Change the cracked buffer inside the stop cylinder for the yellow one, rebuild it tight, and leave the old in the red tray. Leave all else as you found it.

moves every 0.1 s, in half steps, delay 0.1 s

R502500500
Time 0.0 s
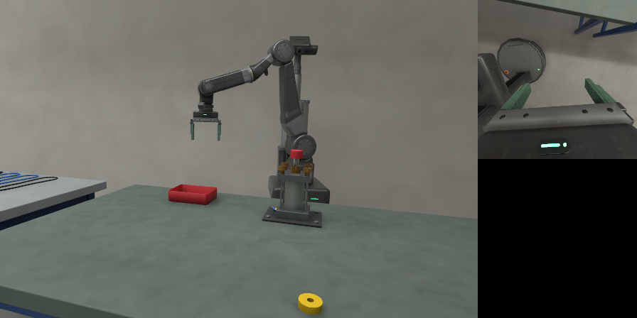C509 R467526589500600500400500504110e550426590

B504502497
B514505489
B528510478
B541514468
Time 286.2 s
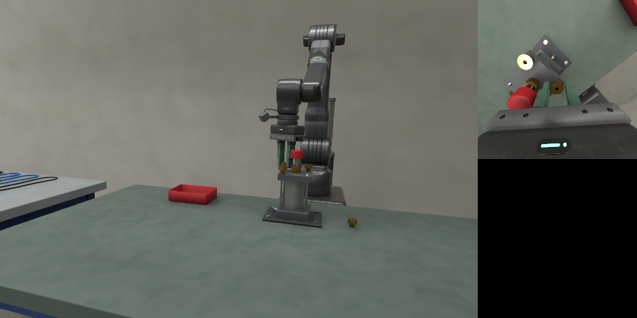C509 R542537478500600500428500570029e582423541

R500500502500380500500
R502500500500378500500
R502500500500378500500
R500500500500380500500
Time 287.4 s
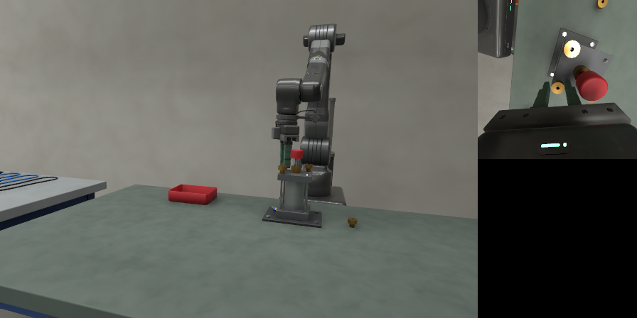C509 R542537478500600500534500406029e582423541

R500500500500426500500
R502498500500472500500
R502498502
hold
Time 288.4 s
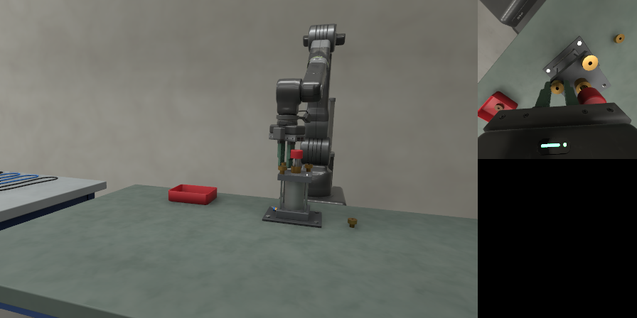C509 R542537478500600500535500406024e582423540

R500498502500612500500
R500498502500612500500
R500498502500612500500
R500498502500612500500
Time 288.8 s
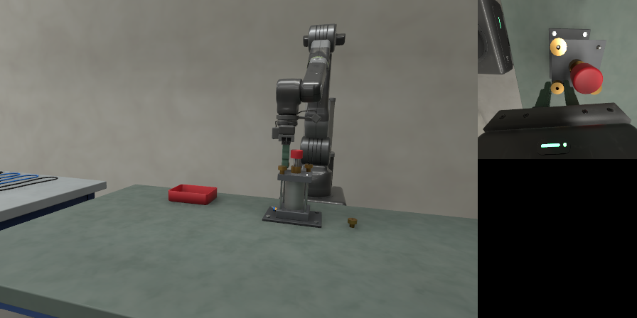C509 R542537478500600500463500407024e582423541

R500498502500612500500
R500498502500614500500
R500498502500614500500
R500498502500612500500
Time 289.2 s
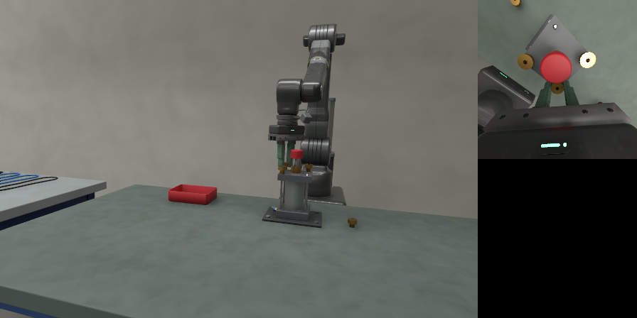C509 R542537478500600500406500465024e582423541

R500498502500608500500
R500498502500588500500
R500498502500568500500
R500498502500558500500
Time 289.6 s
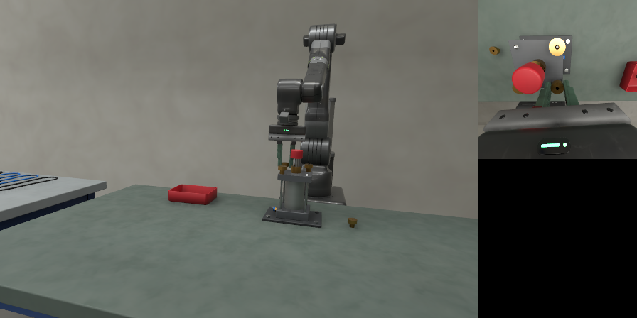C509 R542537478500600500405500530024e582423541

R500498502500556500500
R500498502500556500500
R498498502500554500500
R498498502500554500500
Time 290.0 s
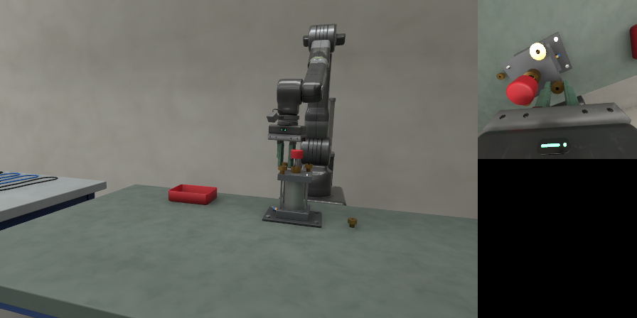C509 R542537478500600500428500569024e582423541

R498498502500556500500
R498498502500556500500
R498498502500556500500
R498498502500556500500
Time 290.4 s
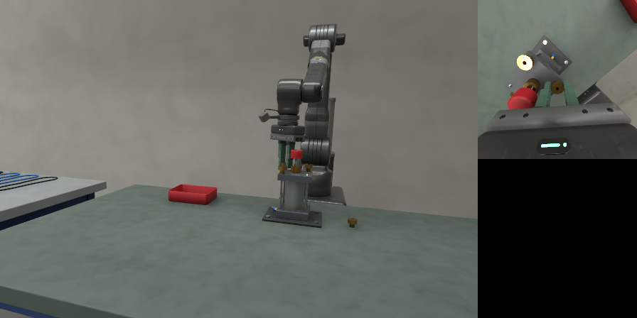C509 R542537478500600500457500590024e582423541

R498498502500554500500
R500500502500486500500
hold
hold
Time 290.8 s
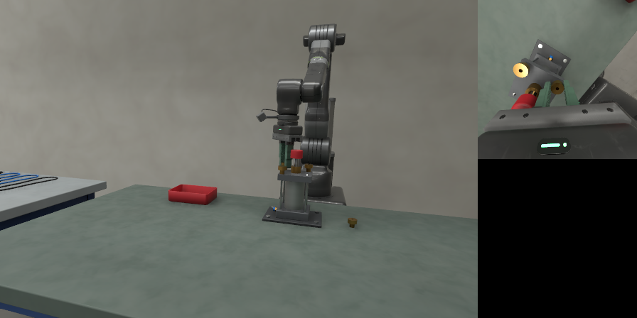C509 R542537478500600500461500592024e582423541

hold
hold
R500500502500498500510
R500500502500498500506
hold
R500500502500498500500
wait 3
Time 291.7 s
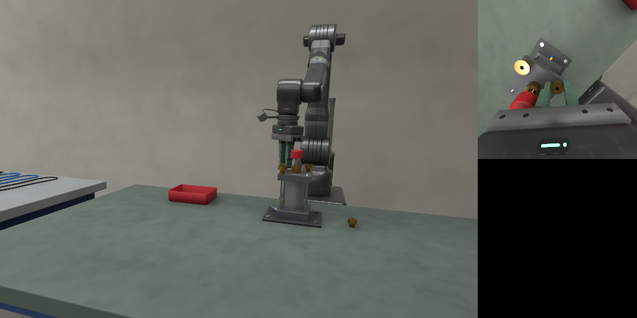C509 R542537478500600500460500592025e582423541

hold
hold
R500482500500494500500
R500462500500486500500
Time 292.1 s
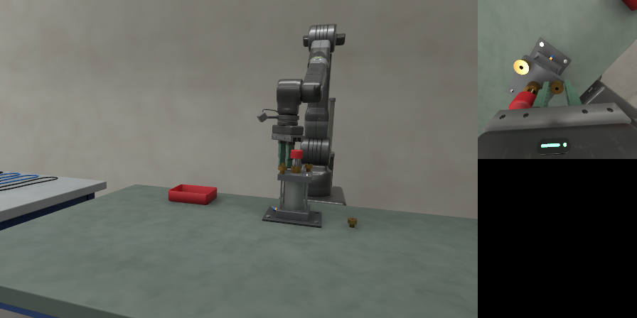C509 R542536478500600500458500591030e582423542

R500432502500474500500
R504406499500464500500
R513396492500454500500
R528406483500448500510
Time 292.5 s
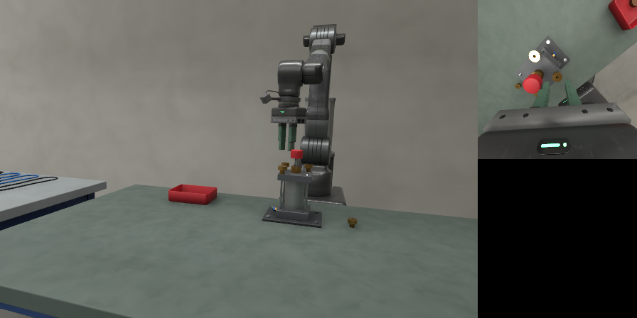C509 R543518478500600500437500577030e585422551

R551448467502448500500
R571494453502452500500
R587528442500452500500
R597542439500452500500
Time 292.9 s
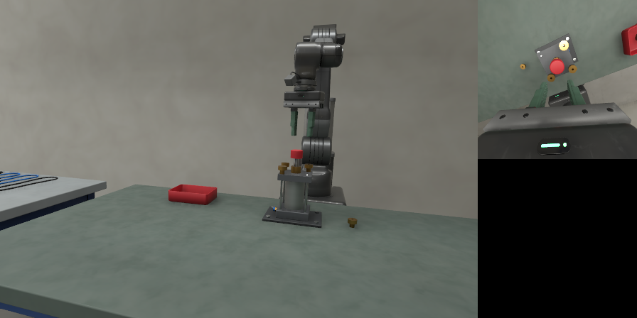C509 R557514469499600500413499549040e585422551

R599552438500452500500
R595562441500450498500
R584576447500446498500
R571592455500444498500
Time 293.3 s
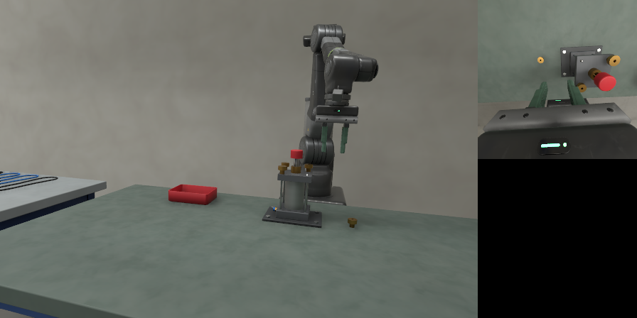C509 R579529455499600501400499508040e586423537

R557608464500444498500
R542616474500446498500
R526616485498450498500
R513608492498456498500
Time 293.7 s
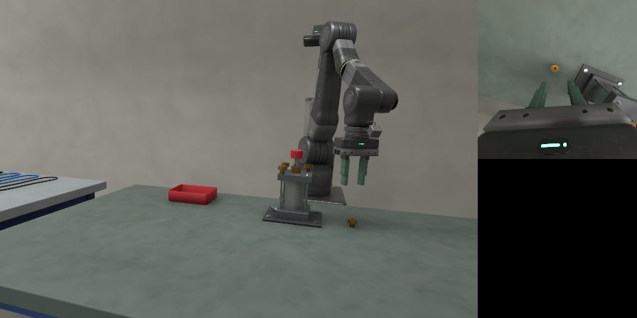C509 R587550451500600501404500473040e591427517

R506580497498468500500
R502550502500482500500
R498522502500492500500
hold
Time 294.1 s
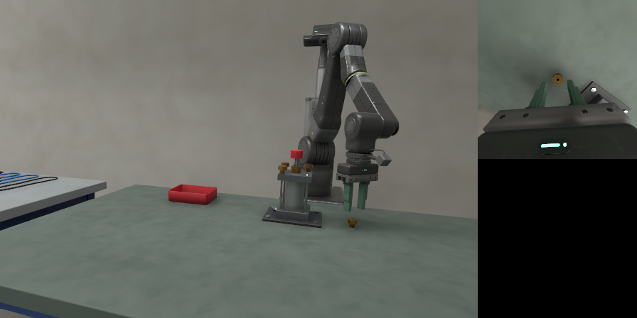C509 R588562450500600501409500458040e593431507

hold
R500498502
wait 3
R500518502
R500536502
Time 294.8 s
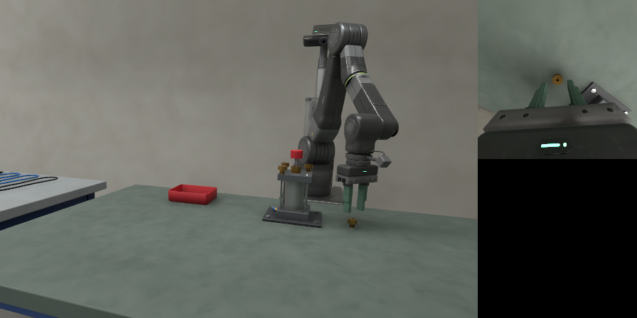C509 R588563450500600500409500458040e593432506

R500544502
R500540500
R500524500498500498500
R498508502498500498460
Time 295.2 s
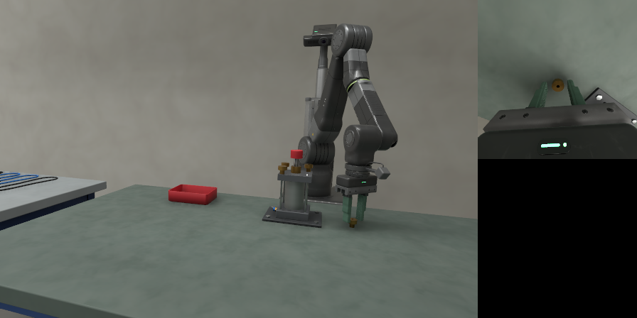C509 R588572450500600500409500458040e595435499

R499498504500498500500
hold
R500498500500498500500
hold
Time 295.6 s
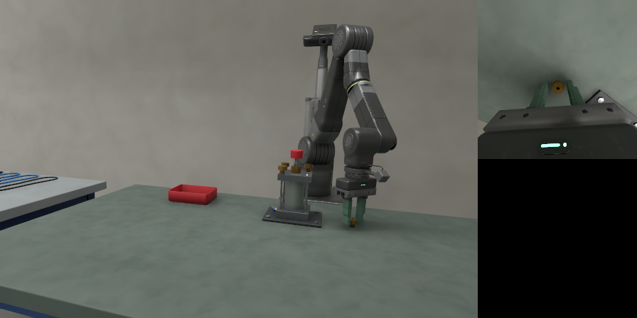C509 R588572450500600500410500457025e595435499

hold
hold
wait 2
R498488502500490500500
R498474502500478500500
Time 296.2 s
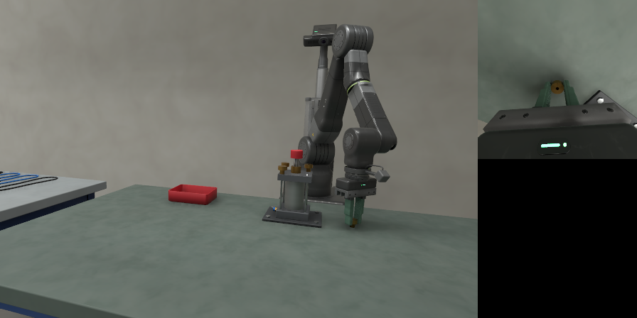C509 R588571450500600500411500454024e595435500

R498448502500458500500
R496426503500440500500
R487408504500420500500
R471400507500404500500
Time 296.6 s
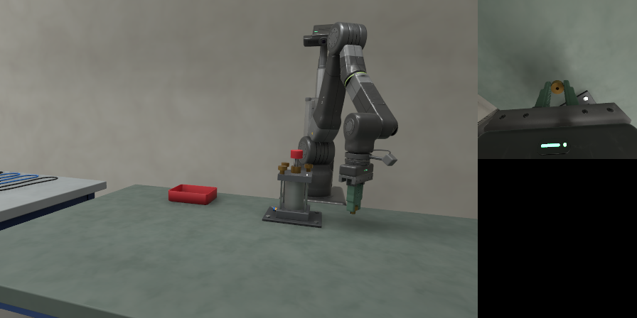C509 R586554450500600500446500416024e592429512

R451402510500398500500
R433412514500398500500
R420426516500398500500
R410436518500400500500
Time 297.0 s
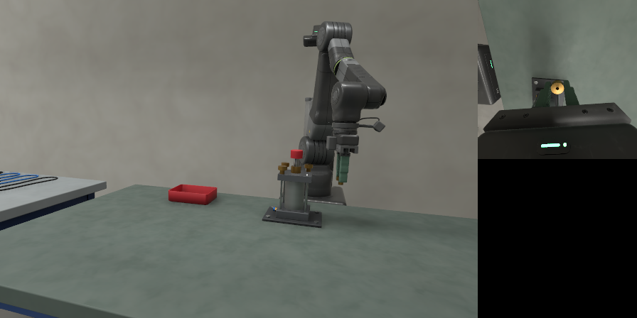C509 R573538453501600500509500400024e586425526

R410444518500404502500
R418456516500410502500
R441484512500424502500
R465512508500438500500
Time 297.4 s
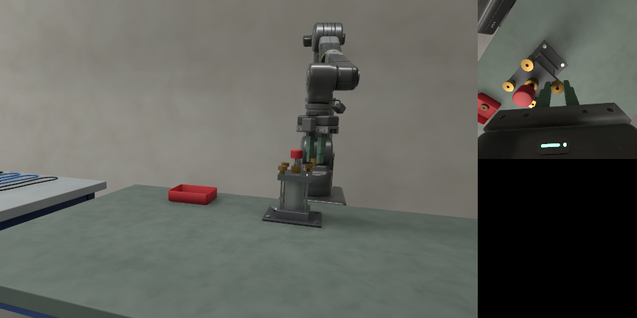C509 R557529456500600500567500426024e582424531

R486526502500456500500
R496526501500472500500
R500514502498486502500
R500504502
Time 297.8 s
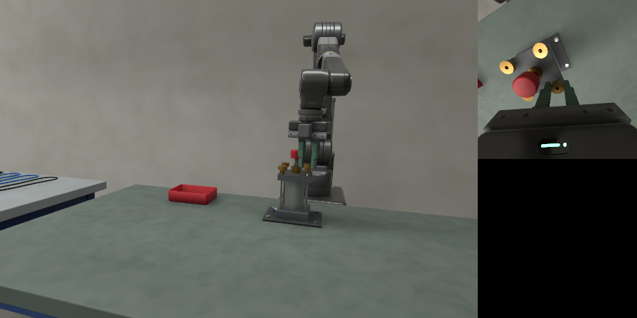C509 R555534456500600500583500444024e582424528

hold
hold
R502500500
R502502502
R502506502
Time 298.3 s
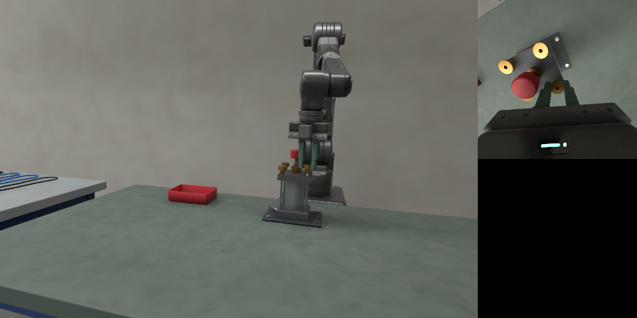C509 R555534456500600500583500444024e582424528

R500508502
R500510500
R500510500
R500498500
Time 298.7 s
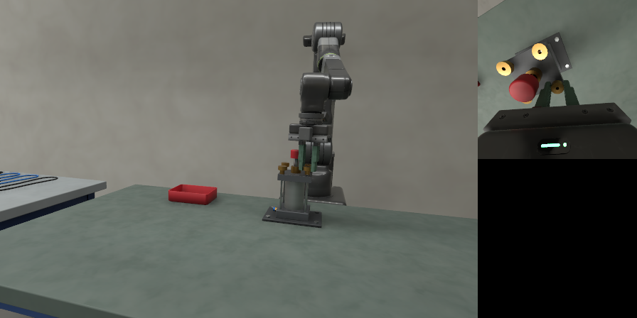C509 R555536456500600500583500444024e582425527

hold
hold
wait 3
R500498500500548498500
R500500500500598498500
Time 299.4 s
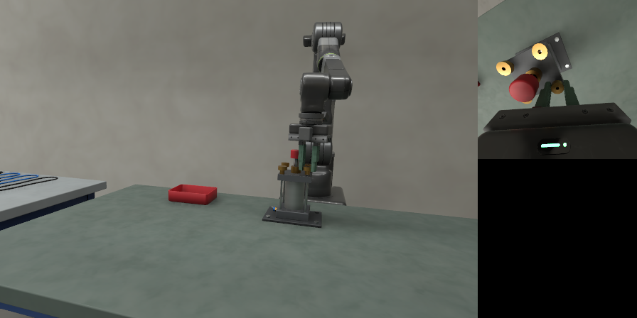C509 R555536456500600500575500433024e582425527

R500500500500618500500
R500500500500620500500
R500500500500622500500
R500500500500622500500
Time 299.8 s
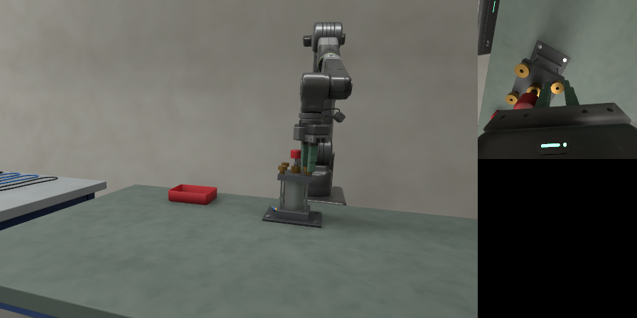C509 R555536456500600500507500400024e582425527

R500500500500620500500
R500500500500620500500
R500500500500622500500
R500500500498622500500
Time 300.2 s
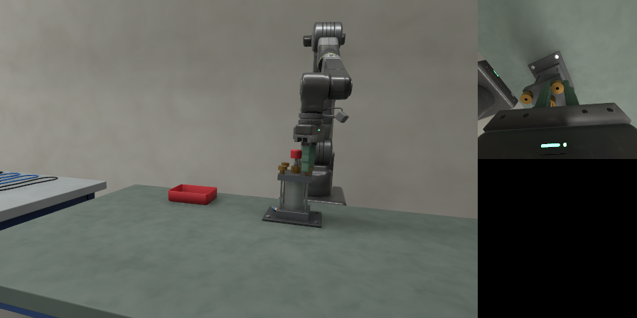C509 R555536456500600500427500432024e582425527

R500500500498622500500
R500500500500620500500
R500500500500620500500
R500500500500622500500
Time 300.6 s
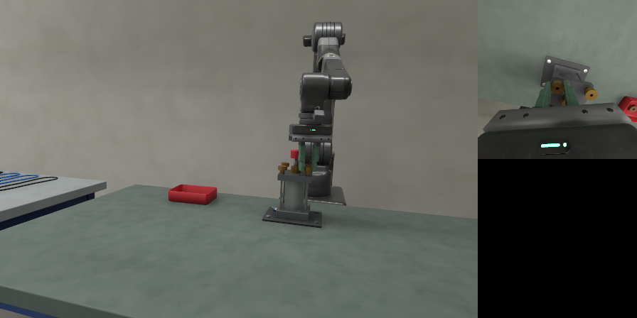C509 R555536456500600500401500515024e582425527

R500500500500622500500
R500500502500620500500
R500500502500620500500
R500500502500622500500
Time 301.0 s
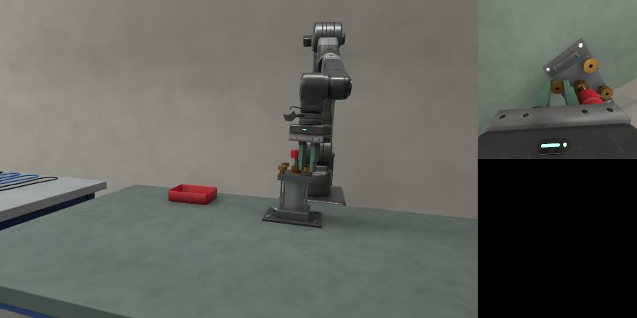C509 R555536456500600500450500587024e581425527

R500500502500622500500
R500500502500620500500
R500500502500620500500
R500500502500622500500
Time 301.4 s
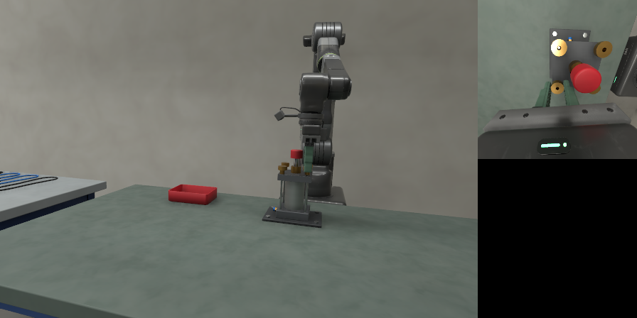C509 R555536456500600500536500593024e581425527

R502500500500622500500
R502500500500612500510
R502500500500572500506
R500500500500520500500
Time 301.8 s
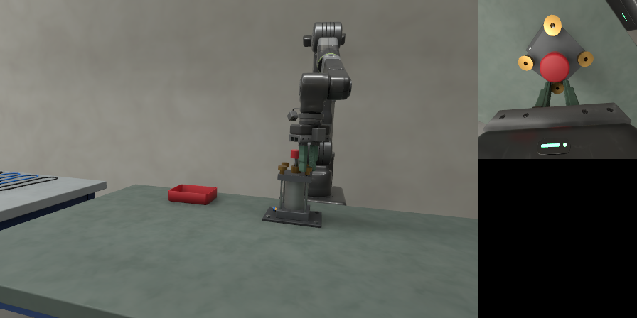C509 R555536456500600500594500533026e582425527

R500500500500456500500
R500500500500406500500
R500498500500384500500
R500498500500380500500
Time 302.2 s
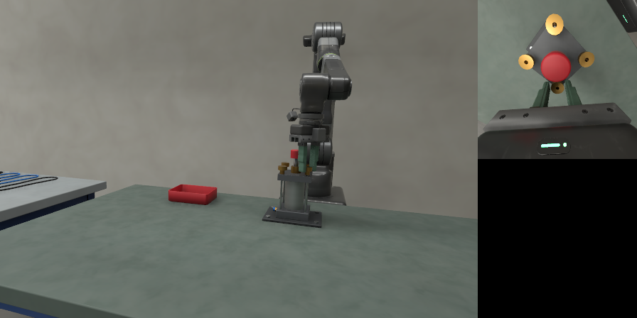C509 R555536456500600500572500570030e582425527

R500500502500380500500
R500500502500378500500
R500500502500378500500
R500498502500380500500
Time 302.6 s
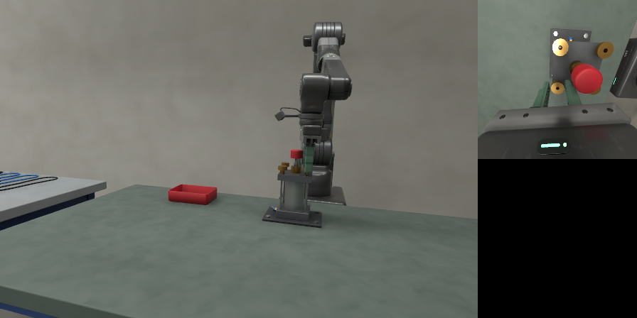C509 R555536456500600500490500599030e582425527

R500498502500380500500
R500500500500380500500
R500500500500378500500
R500500502500378500500
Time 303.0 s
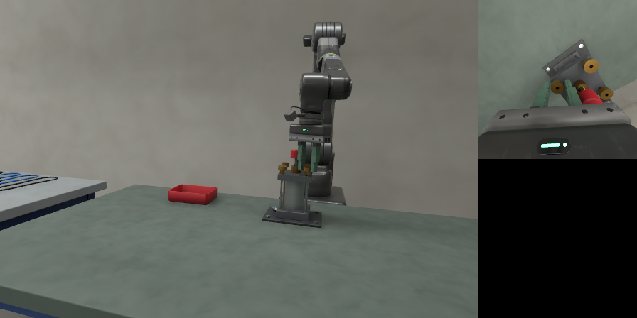C509 R555536456500600500416500555030e581425527

R500498502500380500500
R500498502500380500500
R500500500500380500500
R500500500500378500500
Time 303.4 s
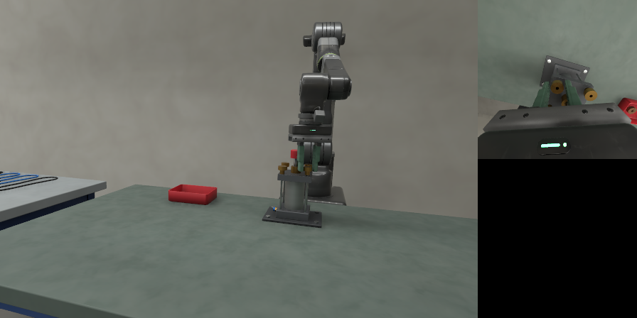C509 R555536456500600500409500459030e581425527

R500500502500378500500
R500498502500380500500
R500498502500380500500
R500500500498380500500
